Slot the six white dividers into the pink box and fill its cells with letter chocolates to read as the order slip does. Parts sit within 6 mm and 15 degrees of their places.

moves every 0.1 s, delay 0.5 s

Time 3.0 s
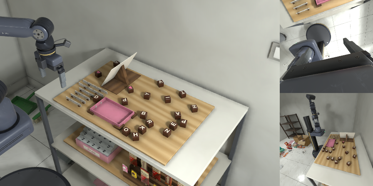C539 R414692503500600499581500441110e330623512

R501523547499487501500
R501523549500486500500
R500524550500485500500
R501524549500486500500
R501525550500486500500
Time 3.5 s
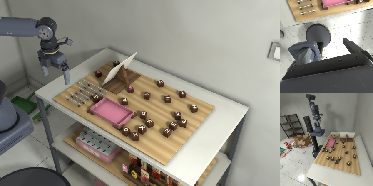C539 R414698516500600499588500452110e331623510

R501524549500486500500
R501523550500485500500
R502523550500485500500
R502524549500486500500
R502524549501486500500
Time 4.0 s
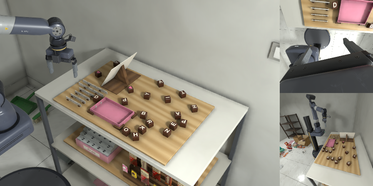C539 R414711542499600496597500477110e341622511

R501523548501486500500
R501522545500487500500
R501519540500488500500
R501513528500492500500
R501508516500495500500
